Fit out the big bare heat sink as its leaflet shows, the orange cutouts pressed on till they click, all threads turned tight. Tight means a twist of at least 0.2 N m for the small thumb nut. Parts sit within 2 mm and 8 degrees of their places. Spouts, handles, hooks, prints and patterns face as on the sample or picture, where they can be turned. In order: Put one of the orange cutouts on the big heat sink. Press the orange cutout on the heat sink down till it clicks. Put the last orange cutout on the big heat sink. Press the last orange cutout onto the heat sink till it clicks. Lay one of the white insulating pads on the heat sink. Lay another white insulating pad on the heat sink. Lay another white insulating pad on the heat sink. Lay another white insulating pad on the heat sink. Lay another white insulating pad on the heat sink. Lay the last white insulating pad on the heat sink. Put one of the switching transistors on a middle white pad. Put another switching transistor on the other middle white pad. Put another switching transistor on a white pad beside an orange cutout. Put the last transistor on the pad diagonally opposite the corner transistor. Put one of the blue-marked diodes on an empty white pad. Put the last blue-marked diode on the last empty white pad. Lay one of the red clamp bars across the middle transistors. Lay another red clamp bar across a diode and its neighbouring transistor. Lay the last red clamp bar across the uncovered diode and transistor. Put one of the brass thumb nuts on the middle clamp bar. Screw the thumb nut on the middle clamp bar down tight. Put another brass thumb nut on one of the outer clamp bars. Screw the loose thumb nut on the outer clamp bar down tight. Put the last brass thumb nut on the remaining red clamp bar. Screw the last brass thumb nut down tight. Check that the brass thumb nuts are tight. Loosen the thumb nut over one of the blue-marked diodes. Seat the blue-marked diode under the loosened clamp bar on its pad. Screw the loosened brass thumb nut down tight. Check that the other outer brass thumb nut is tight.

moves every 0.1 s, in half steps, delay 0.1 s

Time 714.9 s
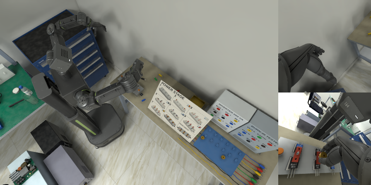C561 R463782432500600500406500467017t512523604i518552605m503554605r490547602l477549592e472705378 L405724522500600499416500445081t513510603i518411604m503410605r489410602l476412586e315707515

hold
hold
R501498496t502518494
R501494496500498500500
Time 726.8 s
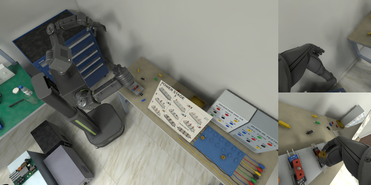C561 R463785432500600501595500468018t512524604i517555605m503554605r490550602l477552592e467695383 L405724522500600500416500445081t513510603i518411604m503410605r489410602l476412586e315707515

R500498498500604500500e456486561
R500498498500568500500t505519494i500489497m500497499
R500498498500536500500e487500519
hold
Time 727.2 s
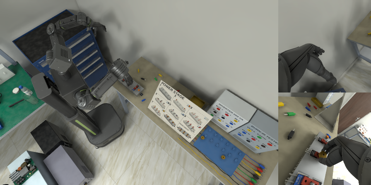C561 R463784433501600501562500422018t511524604i518555605m503554605r490550602l477552592e458691395 L405724522500600500416500445081t513510603i518411604m503410605r489410602l476412586e315707515

hold
hold
R499498498500502502500t505517495i499490497
Rt502508498i500495499m500499499e492496506
R500498498500504502500t500499500i500501500m500501500
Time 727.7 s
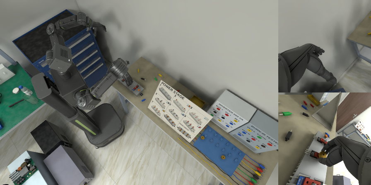C561 R463784433501600501559500419018t511524604i518555605m503554605r490550602l477552592e457691397 L405724522500600499416500445081t513510603i518411604m503410605r489410602l476412586e315707515

Rm500501500r500501500l500501500
Rt500499500i500502500m500502500r500502500l500502500
Rt501499500i500502500m500502500r500503500l500503500
Rt501497500i500504500m500504500r500505500l500505500
